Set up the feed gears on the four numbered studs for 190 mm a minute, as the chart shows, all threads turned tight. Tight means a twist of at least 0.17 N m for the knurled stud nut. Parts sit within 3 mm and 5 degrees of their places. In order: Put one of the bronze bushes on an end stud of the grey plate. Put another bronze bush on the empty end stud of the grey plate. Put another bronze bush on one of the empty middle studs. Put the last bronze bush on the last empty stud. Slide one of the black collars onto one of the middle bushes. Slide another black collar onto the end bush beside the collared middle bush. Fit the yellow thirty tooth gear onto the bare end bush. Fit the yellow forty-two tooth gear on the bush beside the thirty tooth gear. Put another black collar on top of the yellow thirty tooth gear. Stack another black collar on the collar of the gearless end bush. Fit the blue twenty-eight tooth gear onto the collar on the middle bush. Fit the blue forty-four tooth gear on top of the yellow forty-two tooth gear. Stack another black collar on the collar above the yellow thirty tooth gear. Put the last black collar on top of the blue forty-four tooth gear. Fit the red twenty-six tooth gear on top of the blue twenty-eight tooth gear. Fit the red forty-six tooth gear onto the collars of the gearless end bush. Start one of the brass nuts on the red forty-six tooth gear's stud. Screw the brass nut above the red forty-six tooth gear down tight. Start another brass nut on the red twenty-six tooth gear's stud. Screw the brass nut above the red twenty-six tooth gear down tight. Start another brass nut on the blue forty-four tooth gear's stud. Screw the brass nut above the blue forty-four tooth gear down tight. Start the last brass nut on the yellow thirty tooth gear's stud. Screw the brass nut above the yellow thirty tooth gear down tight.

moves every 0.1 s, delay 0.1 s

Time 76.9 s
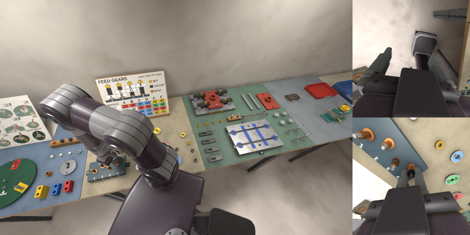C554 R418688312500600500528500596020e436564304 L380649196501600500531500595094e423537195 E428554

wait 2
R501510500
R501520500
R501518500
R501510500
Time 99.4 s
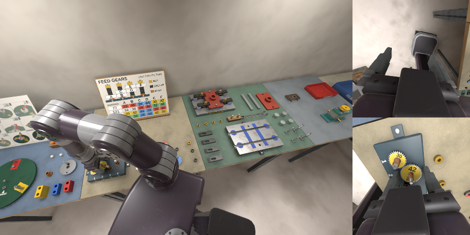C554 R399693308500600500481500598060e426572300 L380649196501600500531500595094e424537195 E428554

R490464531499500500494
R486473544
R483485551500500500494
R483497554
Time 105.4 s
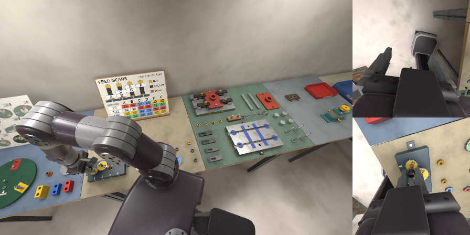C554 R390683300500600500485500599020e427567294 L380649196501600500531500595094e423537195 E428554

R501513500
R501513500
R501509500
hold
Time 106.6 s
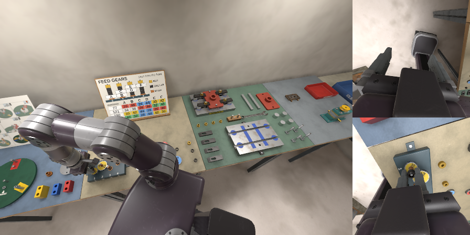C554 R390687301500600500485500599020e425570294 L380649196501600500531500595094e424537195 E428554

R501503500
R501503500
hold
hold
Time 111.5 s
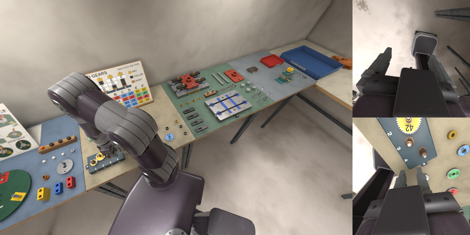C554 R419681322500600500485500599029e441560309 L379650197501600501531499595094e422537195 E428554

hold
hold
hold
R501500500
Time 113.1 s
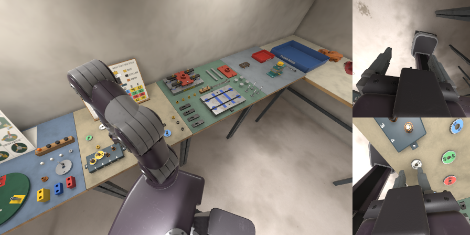C554 R433677335500600499485501599032e452555317 L380649196501600500531499595094e423537195 E428554

R545506538
R547507537501501499500
R547508536501501499503
R548509535
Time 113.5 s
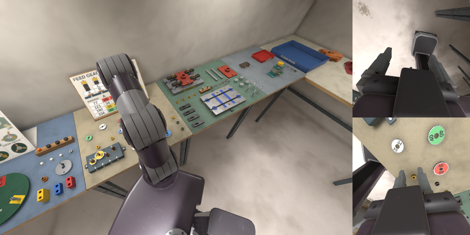C554 R452679351499600499486501599032e464558328 L379649196501600500531499595094e423537195 E428554

R548510534
R549510532
R549511531
R550511530
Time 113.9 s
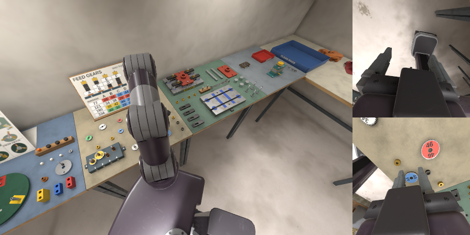C554 R471683365499600499486501599035e476562338 L379649196501600500531500595094e423537194 E428554

R550512529
R550513528
R549514526
R541514521
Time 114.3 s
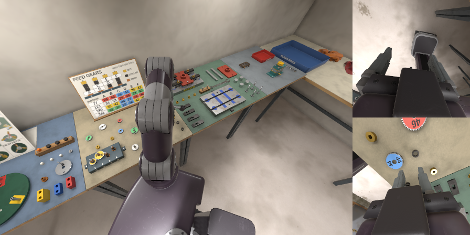C554 R492689377499600499486501599035e490570345 L379649196501600500531500595094e423537194 E428554

R531512515
R517507507
R506502502
R501499499501501500500
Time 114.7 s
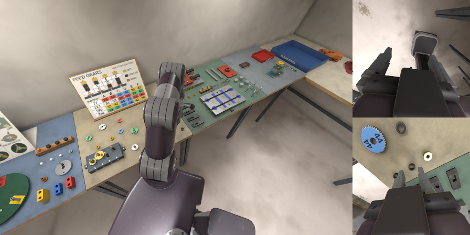C554 R505694383500600499486501599035e498577349 L379649196501600500531500595094e422537194 E428554

R500499499501501500500
hold
R500502500
R500514500
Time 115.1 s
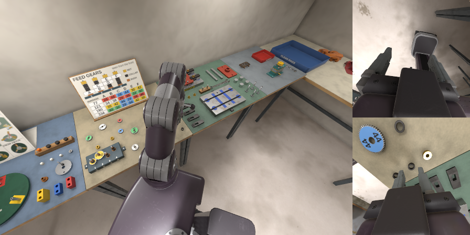C554 R505694383500600500487500599035e498577349 L379649196501600500531500595094e423537195 E428554

R500526500
R500524499
R500514499
R500505499
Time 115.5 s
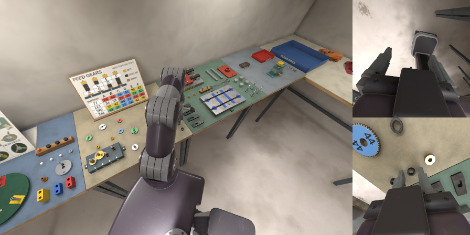C554 R505702383500600499487501599035e499584352 L379649196501600500531500595094e423537194 E428554

hold
hold
R500498500500500500465
R501499500
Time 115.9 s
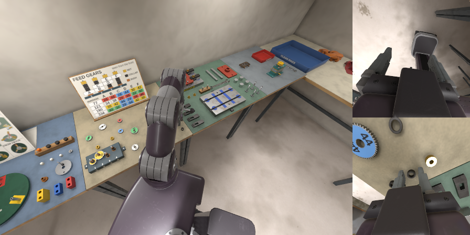C554 R505704384500600500487500599035e499585352 L379649196501600500531500595094e423537194 E428554

hold
hold
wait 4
R499499498
R499499497
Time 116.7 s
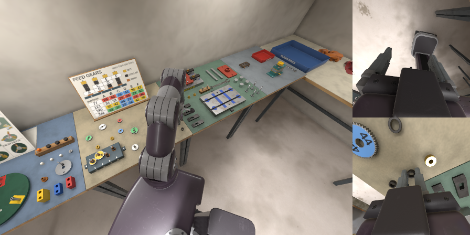C554 R505704384500600500487500599020e499585352 L379649196501600500531500595094e423537194 E428554

hold
hold
hold
R493490498
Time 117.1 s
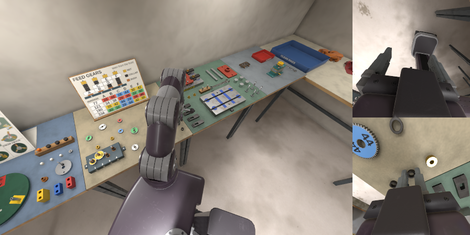C554 R505704383500600500487500599020e499585352 L379649196501600500531500595094e423537194 E428554

R483481496
R468477493
R456479490
R450481487
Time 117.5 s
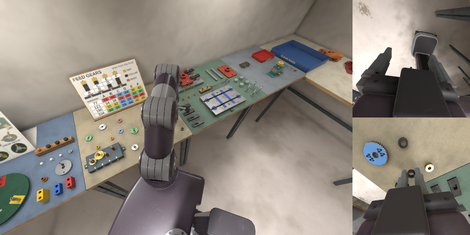C554 R498698382500600500487500599020e493579350 L379649196501600500531500595094e422537194 E428554

R448484485
R448487483
R449488481
R450489479500499501500
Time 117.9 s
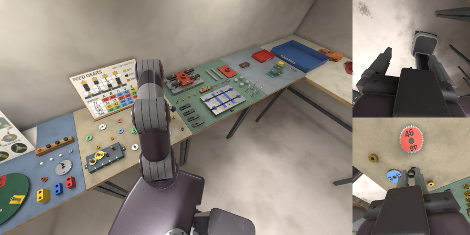C554 R474691376501600500487500599020e479572346 L379649196501600500531500595094e423537194 E428554

R450490478
R450491476
R451492473
R452493471
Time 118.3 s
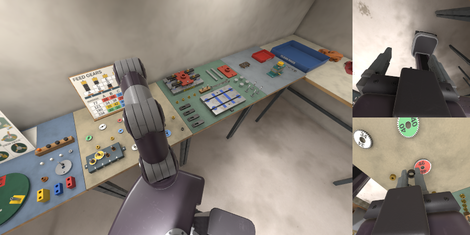C554 R453687367501600501486499599020e465567340 L379649196501600500531500595094e423537195 E428554

R453493470
R454494468
R455494467
R457495465
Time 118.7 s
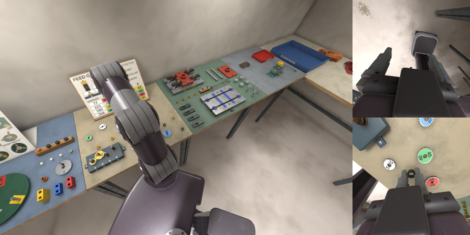C554 R433684355501600501486499599020e453565331 L379649196501600500531500595094e423537195 E428554

R458495464
R459496462
R461498462
R468501467
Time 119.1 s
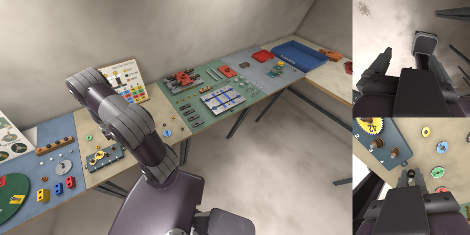C554 R418683343501600501486499599020e442564321 L380649196501600500531500595094e423537195 E428554

R477502475
R488502486
hold
hold
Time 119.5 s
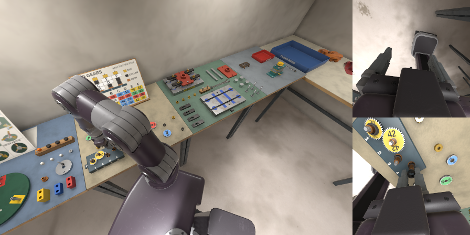C554 R407684333500600501486499599020e436566314 L380649196501600500531500595094e424537195 E428554

R501499500
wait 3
R501499500
hold
hold
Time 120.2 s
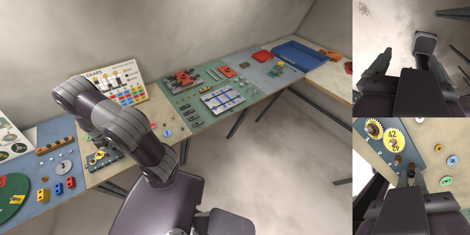C554 R407684332500600500486500599020e436566314 L380649196501600500531500595094e423537195 E428554

R502505500
R502511500
R502512500
R501508500
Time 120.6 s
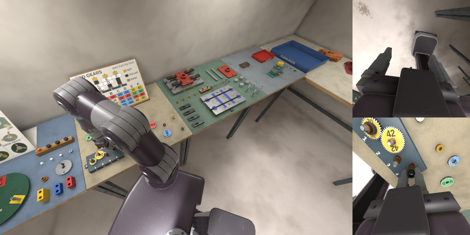C554 R408687333500600500486500599020e435567315 L380649196501600500531500595094e423537195 E428554

R500504500
R501501500
hold
hold
R501505499
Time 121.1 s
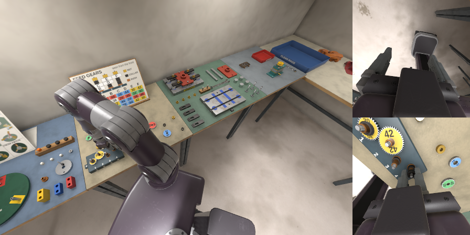C554 R407688333500600500486500599020e434569316 L380649196501600500531500595094e423537195 E428554

R501511500
R501511500
R500506500
R500502500
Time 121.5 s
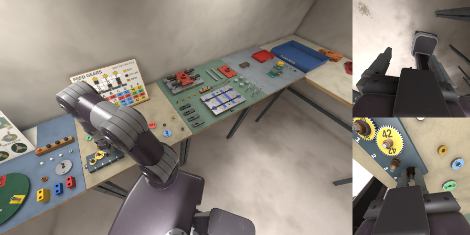C554 R408692333500600500486500599020e433572317 L380649196501600500531500595094e423537195 E428554

hold
hold
hold
R501500500500500500510
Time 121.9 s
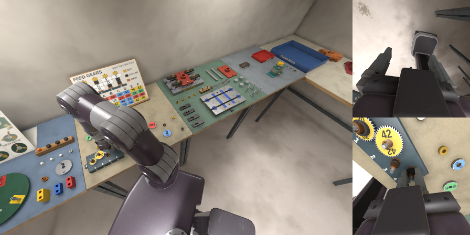C554 R407693333500600500486500599020e433573317 L380649196501600500531500595094e423537195 E428554

R501500500500500500509
hold
hold
R501495499
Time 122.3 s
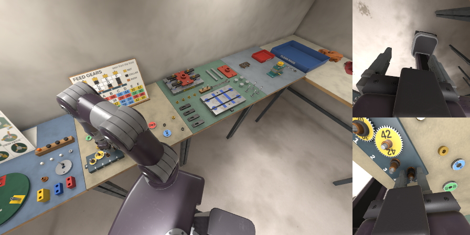C554 R407693333500600500486500599029e433573317 L380649196501600500531500595094e423537195 E428554

R501476499
R501459503500500500505
R501472520
R501496538499499500509
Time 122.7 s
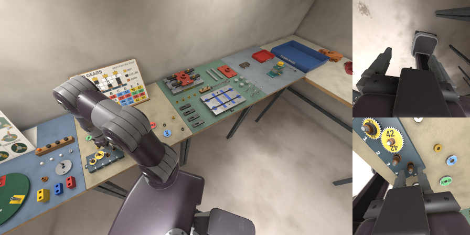C554 R407682334500600501486499599034e436566315 L380649196501600500531500595094e423537195 E428554

R501512548
R501515551500499500508
R502516550501499500500
R503515546501499500500
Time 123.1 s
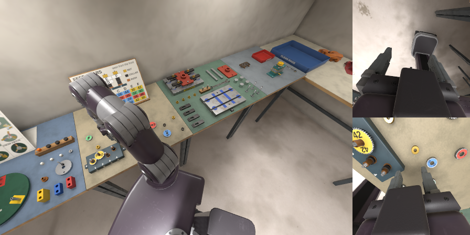C554 R408687353500600499485501599049e438572325 L380649196501600500531500595094e423537194 E428554

R502515537
R502514527501499500500
R501509514
hold
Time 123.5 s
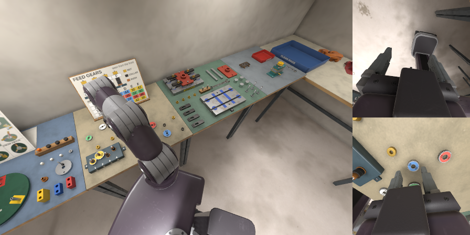C554 R409693367501600499484501599049e438582335 L380649196501600500531500595094e423537194 E428554

R501499500
hold
hold
hold
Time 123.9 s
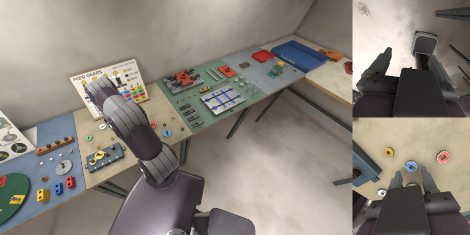C554 R409694368500600499483501599049e438583336 L380649196501600500531500595094e423537195 E428554

R500514500501504501500
R500527500501508501500
R501526499500507500500
R501514499
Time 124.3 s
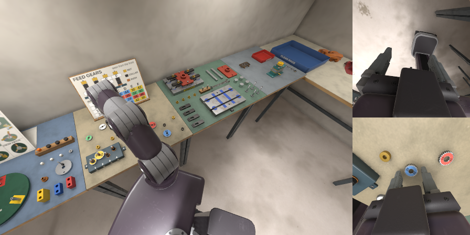C554 R408701368500600500490500600049e437587337 L380649196501600500531500595094e423537195 E428554

R501505499
hold
hold
R500499499500500500460
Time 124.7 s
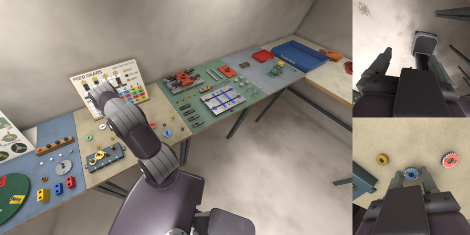C554 R409703368500600500492500600049e437591337 L380649196501600500531500595094e423537195 E428554

R500499499500500500460
R501499500500500500465
R501499500
hold
hold
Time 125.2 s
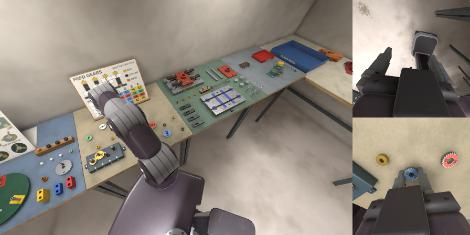C554 R409703368500600500492500600033e437591337 L380649196501600500531500595094e423537195 E428554

R497490494
R493479487500499500500
R489470475
R486467465500499500500
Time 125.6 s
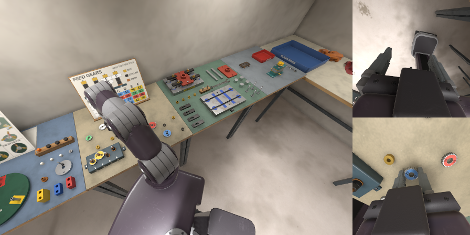C554 R406698365500600500491500600033e436587335 L380649196501600500531500595094e423537194 E428554

R486467458500499500500
R488469455
R492473453499499500500
R496477451499498500500
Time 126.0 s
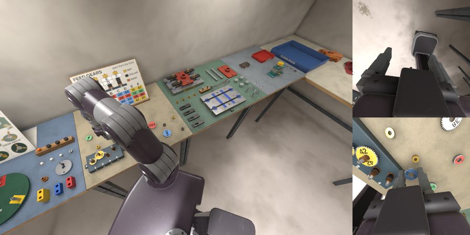C554 R400685348500600501490499599033e434574324 L380649196501600500531500595094e423537195 E428554

R501482449
R506490450
R507502461499499500500
R506512475
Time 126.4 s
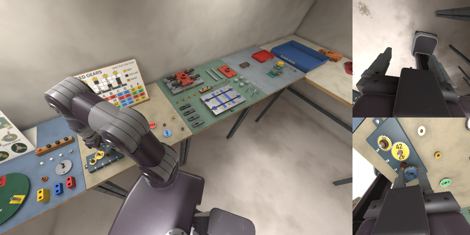C554 R401680328500600501488499599033e435564311 L380649196501600500531500595094e423537195 E428554

R504511489
R502505497
hold
hold
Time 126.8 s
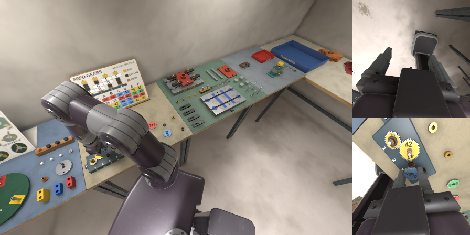C554 R402683323500600500487500599033e433566308 L380649196501600500531500595094e424537195 E428554

R501505499
R501511499
R500512500
R501508500
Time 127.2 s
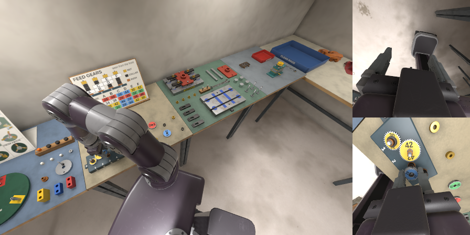C554 R401686323500600500487500599033e432568309 L380649196501600500531500595094e423537195 E428554

R501504500
hold
hold
hold
R501505500
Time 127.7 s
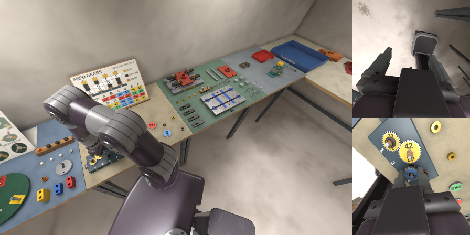C554 R401688323500600500487500599033e431570309 L380649196501600500531500595094e423537195 E428554

R501511500
R501510500
R501506499
hold
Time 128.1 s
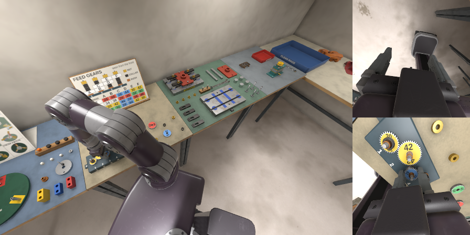C554 R401692323500600500487500599033e430572310 L380649196501600500531500595094e423537195 E428554

hold
hold
R501500500500499500510
R501500500500499500509
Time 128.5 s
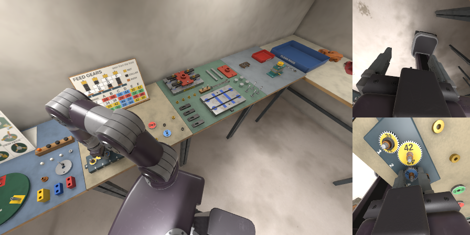C554 R401692323500600500487500599033e429573310 L380649196501600500531500595094e423537195 E428554

R501499500500500500500
hold
R501487500
R501465500
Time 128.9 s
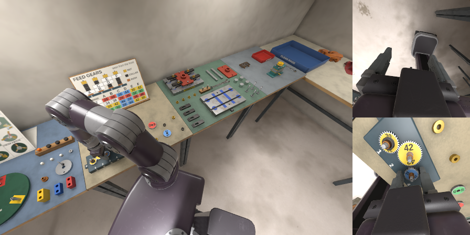C554 R401693323500600500487500599042e429573310 L380649196501600500531500595094e423537195 E428554

R512460504
R531478513
R545496521500500499505
R549503524500499499500
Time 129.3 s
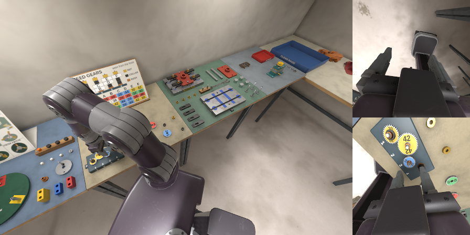C554 R407681326499600500487499599042e437563310 L380649196501600500531499595094e423537195 E428554

R549503524500499500508
R550504523
R550503522500500499505
R551504522
